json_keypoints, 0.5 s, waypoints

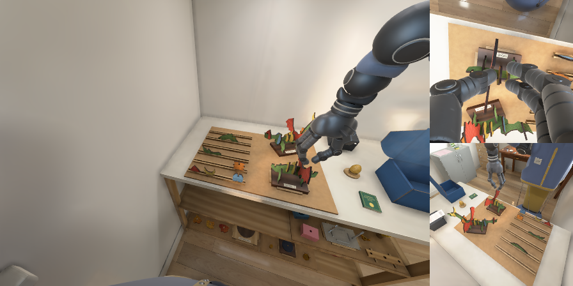R 573 -199 217, 0 6 -100, -14 99 6, 14, tips 0 -19 177, 15 17 178, -15 17 178. Base. Camera 135 18 580, 73 23 -64, 29 -96 -1
{"arm": {"points": [573.3, -206.2, 336.3, 575.8, -215.7, 215.5, 571.1, -182.4, 217.5], "thumb": [0.0, -18.8, 176.5], "index": [15.2, 17.2, 177.9], "middle": [-15.2, 17.4, 178.0]}, "base": [0.0, 0.0, 0.000]}

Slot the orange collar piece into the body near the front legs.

{"arm": {"points": [600.0, -74.3, 390.3, 608.7, -82.1, 269.7, 586.1, -57.4, 271.1], "thumb": [0.0, -19.2, 176.5]}}
